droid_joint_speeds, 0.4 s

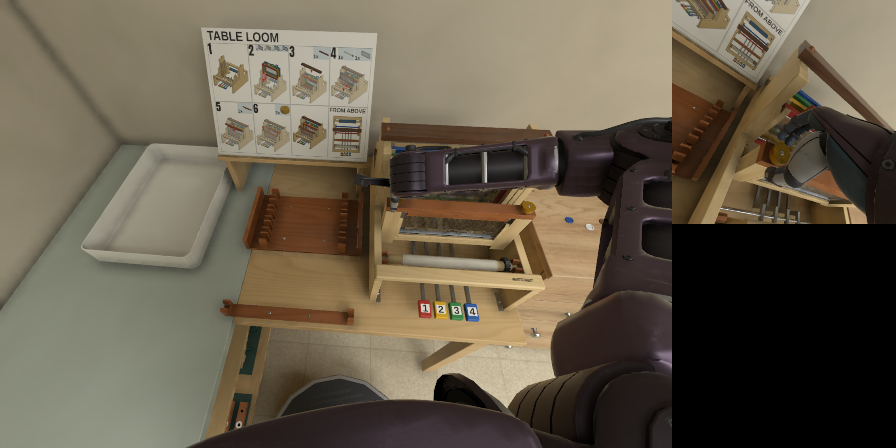R joints 88 52 -112 117 39 -77 107, 493 -213 996, 1 0 -100, 88 -48 0, 39, tips 13 14 104, 20 65 105, 5 65 105, -8 34 55, -18 33 50. Torso joints 779. Base. Head -10 56. Camera 122 -14 1488, 55 -10 -83, -17 -99 0

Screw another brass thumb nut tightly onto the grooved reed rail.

[0.02, 0.19, -0.05, 0.06, -0.13, 0.45, -0.52, 0.52, 0.000, 0.000, 0.000, 0.000, 0.000, 0.000, 0.000, 0.000, 0.000, 0.000, 0.000, 0.000, 0.000, 0.000, 0.000, 0.000, 0.000, 0.000, 0.000, 0.00, 0.00]
